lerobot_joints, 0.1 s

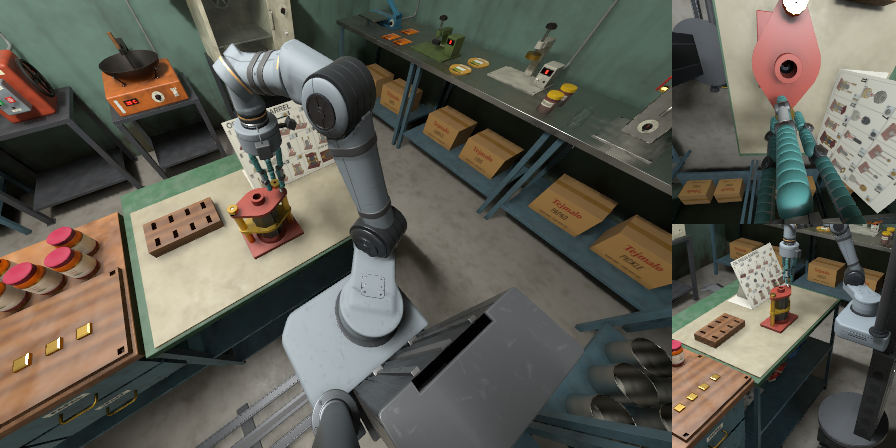R joints 43 -63 17 87 -27 90 -143, 504 16 251, 0 0 -100, 69 73 0, 29. Torso joints 726. Base. Camera -1 130 748, 46 -31 -83, -56 -83 0
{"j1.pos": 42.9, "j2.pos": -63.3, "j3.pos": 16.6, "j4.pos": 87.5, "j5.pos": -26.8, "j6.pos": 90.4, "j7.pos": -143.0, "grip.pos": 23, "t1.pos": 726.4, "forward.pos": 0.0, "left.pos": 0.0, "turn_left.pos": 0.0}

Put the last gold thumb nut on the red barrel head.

{"j1.pos": 44.4, "j2.pos": -63.5, "j3.pos": 16.8, "j4.pos": 88.9, "j5.pos": -25.7, "j6.pos": 88.0, "j7.pos": -143.4, "grip.pos": 16, "t1.pos": 726.4, "forward.pos": 0.0, "left.pos": 0.2, "turn_left.pos": 0.0}
